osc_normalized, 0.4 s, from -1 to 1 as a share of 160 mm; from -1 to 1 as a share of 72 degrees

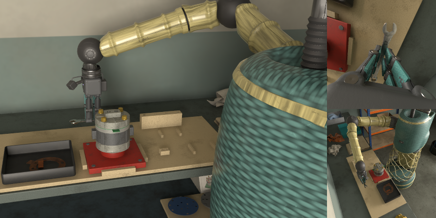R 827 -57 78, 0 1 -100, 89 -45 0, 14. Base. Camera -247 658 642, 66 -65 -38, -69 -72 3

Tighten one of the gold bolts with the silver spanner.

[-0.049, 0.062, 0.613, 0.003, -0.002, 0.014, 1.00, 0.000, 0.000, 0.000]
